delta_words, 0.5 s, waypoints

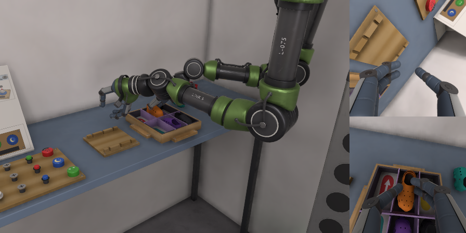R -61 526 1221, -44 73 53, 62 -18 76, 18, tips 0 -18 146, 12 14 146, -12 19 147. L -205 463 1033, -57 74 36, -77 -63 8, 30, tips 0 24 145, 12 -23 147, -12 -23 147. Base. Camera 594, 2 42 91, 100 -4 0

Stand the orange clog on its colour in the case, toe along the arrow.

R down 18 tipaway 0 close 2t500501499i500500500m500499499 L right 0 close 1t500500500i500500500m500500500 B500500500
